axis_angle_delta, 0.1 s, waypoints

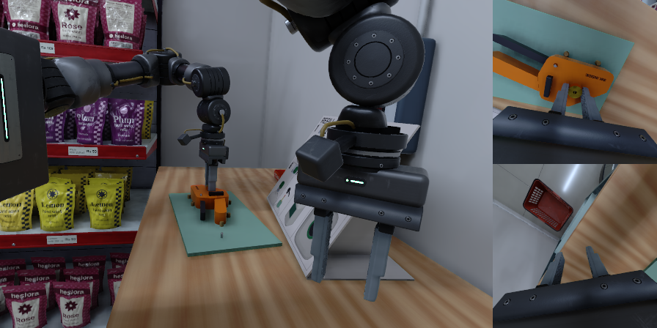R 619 -111 116, 0 0 -100, -86 51 0, 42. L 423 420 55, 0 0 -100, -37 93 0, 24. Base. Camera 503 -383 281, 2 98 -19, 100 -1 7

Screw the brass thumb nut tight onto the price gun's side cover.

right position: 0.0 0.0 0.0
left position: 0.0 -0.1 -0.1; rotation: 0.00 0.00 -1.00 17.0; gripper: 1.9
base: -0.1 0.0 0.0
